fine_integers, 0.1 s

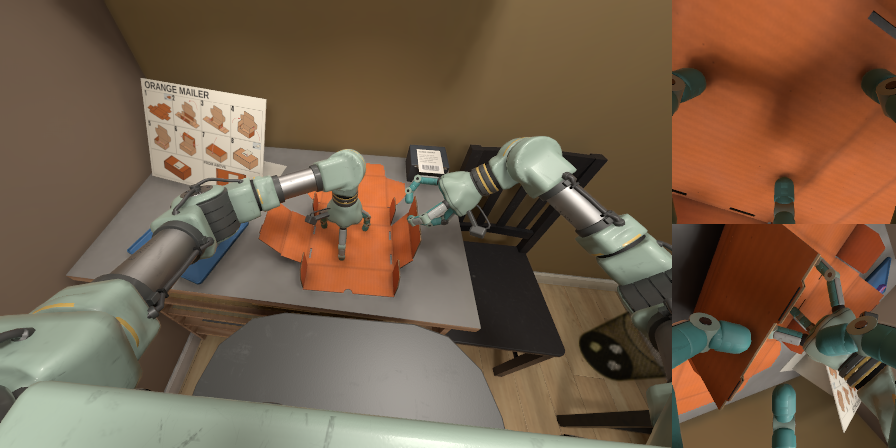R 501 -134 149, 0 70 -71, -1 71 70, 49, tips 0 -33 134, 27 16 133, -28 16 132. L 522 22 16, 0 0 -100, 50 86 -1, 118, tips 0 67 147, 58 -33 147, -58 -33 146. Base. Head 5 52. Camera 96 6 614, 61 5 -79, 9 -100 0
50133,-13400,14856,-98,28991,11942,4860,0,-3312,13435,2739,1597,13264,-2780,1597,13226,52152,2182,1646,-8174,-30301,72,11784,0,6653,14658,5805,-3332,14652,-5840,-3343,14622,0,0,0,880,9077

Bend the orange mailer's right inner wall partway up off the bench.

50301,-18934,12017,-65,29847,9801,4862,0,-3296,13462,2759,1618,13275,-2807,1606,13237,52022,2229,229,-8138,-30355,150,10285,0,6487,14781,5205,-3440,14753,-5740,-3151,14722,0,12,3,899,9073
